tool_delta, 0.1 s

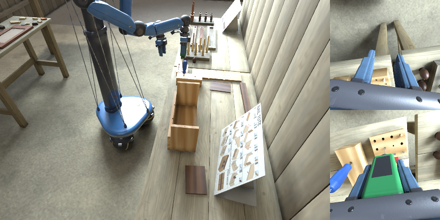R 133 790 1453, 0 100 0, 17 0 99, 46. L -24 873 1568, 11 99 -5, 50 -1 87, 40. Base. Camera 993, 0 69 72, 100 1 0

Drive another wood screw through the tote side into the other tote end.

R500500485500500500490 L500500500 B500500500
